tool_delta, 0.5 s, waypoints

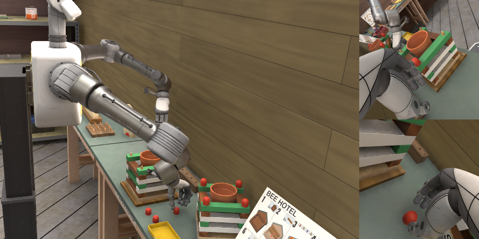R 47 881 1455, 0 100 0, 64 0 77, 35, tips 14 25 134, 25 76 135, 6 76 135, -11 77 131. L -60 693 1866, 0 100 0, -9 0 100, 31, tips 15 -27 134, 25 -74 135, 7 -74 136, -12 -74 132. Camera 926, 2 33 94, 100 -7 0

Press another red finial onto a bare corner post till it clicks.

R500500524500500500499t500500500i500499500m501500500r500500500 L500500500t500501500r500501500
